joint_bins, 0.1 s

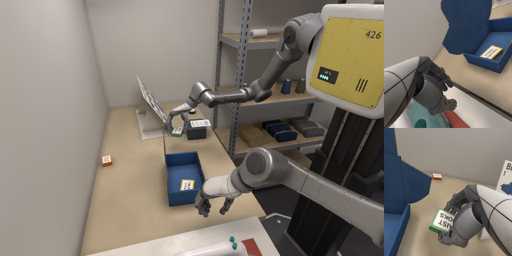R joints -11 34 0 114 18 -62 51, 493 -480 137, 15 22 -96, 84 -55 0, 45, tips 13 19 134, 25 80 135, 7 81 135, -11 82 132. L joints 47 41 -78 113 24 -56 55, 557 32 171, 0 0 -100, -77 63 0, 27, tips 15 -29 134, 24 -72 136, 7 -73 135, -12 -73 131. Torso joints 912. Base. Camera 784 391 700, -34 -79 -51, -92 40 0

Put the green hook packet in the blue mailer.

131 124 121 131 123 125 128 75 128 128 128 128 128 128 128 128 128 128 128 128 128 128 128 128 128 128 128 67 128 128 128 128 128 128 128 128 128 128 128 128 128 128 128 128
